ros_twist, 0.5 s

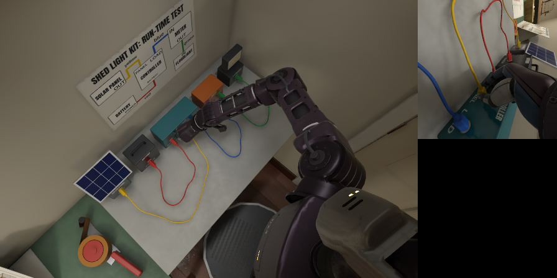R 474 -277 47, 47 -31 -83, 26 94 -21, 8, tips 14 30 104, 20 50 106, 4 50 105, -8 36 47, -18 35 43. Base. Camera 227 45 1075, 14 -30 -94, -91 -41 0

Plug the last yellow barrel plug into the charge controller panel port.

twist: {linear: {x: 0.001, y: -0.002, z: 0.001}, angular: {x: -0.01, y: 0.00, z: 0.00}}
gripper: {position: 0.000}
thumb: {thumb_x: -0.004, thumb_y: -0.001, thumb_z: 0.001}
index: {index_x: 0.000, index_y: 0.000, index_z: 0.000}
middle: {middle_x: 0.000, middle_y: 0.000, middle_z: 0.000}
ring: {ring_x: 0.000, ring_y: 0.000, ring_z: 0.000}
little: {little_x: 0.000, little_y: 0.000, little_z: 0.000}
cmd_vel: {linear: {x: 0.000, y: 0.000}, angular: {z: 0.000}}
